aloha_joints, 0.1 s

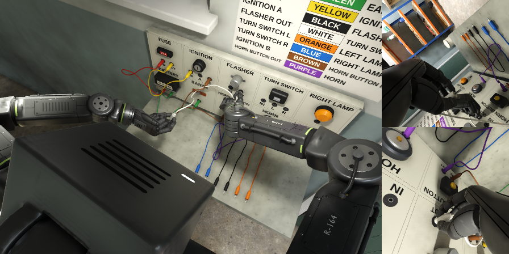R joints 97 14 -118 95 29 -47 -62, 629 38 225, 98 18 1, -5 31 -95, 0, tips 12 36 103, 22 50 106, 4 40 103, -9 36 47, -18 35 43. L joints 58 88 -80 132 146 -18 -171, 425 181 245, 87 -43 -24, 49 84 24, 7, tips 13 -27 105, 21 -46 105, 5 -48 105, -9 -36 47, -18 -35 43. Torso joints 763. Base. Camera 79 -82 868, 47 26 -84, 48 -88 -1
[1.018, 1.531, -1.393, 2.302, 2.556, -0.323, -2.980, 0.08, 0.013, -0.027, 0.105, 0.021, -0.046, 0.105, 0.005, -0.048, 0.105, -0.009, -0.036, 0.047, -0.018, -0.035, 0.043, 1.696, 0.249, -2.061, 1.652, 0.499, -0.812, -1.082, 0.00, 0.012, 0.036, 0.103, 0.022, 0.050, 0.106, 0.004, 0.040, 0.103, -0.009, 0.036, 0.047, -0.018, 0.035, 0.043, 0.763, 0.000, 0.000, 0.000]

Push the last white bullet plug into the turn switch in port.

[1.018, 1.530, -1.393, 2.300, 2.557, -0.323, -2.981, 0.00, 0.015, -0.042, 0.100, 0.018, -0.037, 0.102, 0.005, -0.042, 0.102, -0.009, -0.036, 0.047, -0.018, -0.034, 0.043, 1.695, 0.252, -2.058, 1.661, 0.488, -0.823, -1.076, 0.00, 0.013, 0.033, 0.103, 0.021, 0.049, 0.105, 0.005, 0.049, 0.105, -0.009, 0.035, 0.050, -0.018, 0.034, 0.046, 0.763, 0.000, 0.000, 0.000]
